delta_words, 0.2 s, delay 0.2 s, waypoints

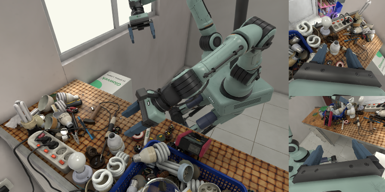R -11 361 899, 18 53 -83, -98 17 -11, 94. L -58 447 416, -75 67 -1, -18 -19 97, 62. Camera 1365, -1 63 78, 100 1 0

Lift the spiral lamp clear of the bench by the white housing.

R right 0 L left 10 down 4 near 2 tipaway 0
